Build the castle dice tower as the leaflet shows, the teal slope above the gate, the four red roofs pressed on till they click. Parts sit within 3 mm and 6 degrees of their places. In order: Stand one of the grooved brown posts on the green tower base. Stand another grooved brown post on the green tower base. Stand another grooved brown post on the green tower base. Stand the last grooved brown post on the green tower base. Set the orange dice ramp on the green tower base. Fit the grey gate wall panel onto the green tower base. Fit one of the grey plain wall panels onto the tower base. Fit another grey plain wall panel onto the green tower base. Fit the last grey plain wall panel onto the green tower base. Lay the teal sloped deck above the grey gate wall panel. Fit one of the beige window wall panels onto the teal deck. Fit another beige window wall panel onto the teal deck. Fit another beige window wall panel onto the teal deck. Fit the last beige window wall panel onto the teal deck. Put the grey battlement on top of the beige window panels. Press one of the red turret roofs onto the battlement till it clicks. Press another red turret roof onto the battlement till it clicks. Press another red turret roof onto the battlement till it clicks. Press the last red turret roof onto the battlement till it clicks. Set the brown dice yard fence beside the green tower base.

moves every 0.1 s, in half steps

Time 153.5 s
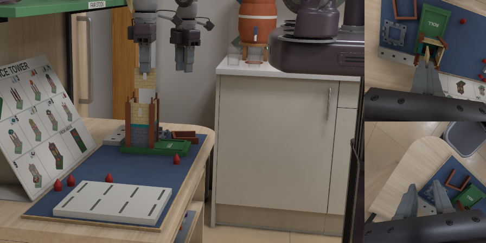C514 R499564676499600501564501423032e539451662 L473558620501600499490499401003e516455589

L502512536503512501500
L501510513
L501504502500502500500
hold
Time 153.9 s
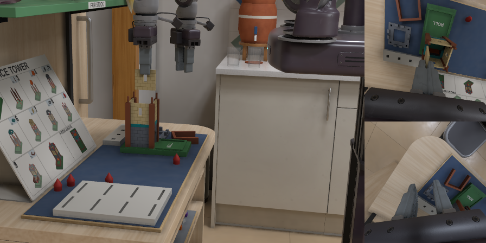C514 R499564676499600501564501423032e539451662 L473560623501600499486499401003e516458592

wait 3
L502498496
hold
L502498496
hold
hold
L501500497
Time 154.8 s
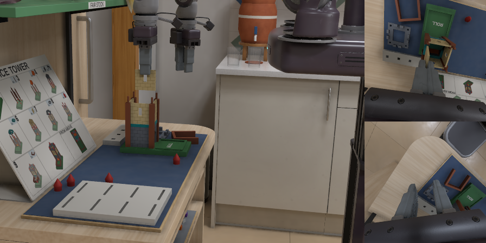C514 R499564676499600501564501423032e539451662 L473560623501600499486499401003e516458592

L501504497
L502508496501498502500
L503508498
L502508499
